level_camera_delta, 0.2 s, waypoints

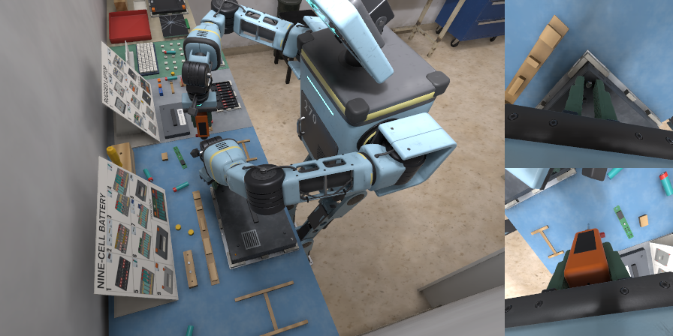R -146 743 738, 0 100 1, -99 0 -13, 42. L -92 921 595, 1 100 0, 69 -1 73, 16. Base. Camera 988, 4 81 59, 100 -5 0

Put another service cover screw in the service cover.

R500499500500500500488 L500492500500500500507 B500500500
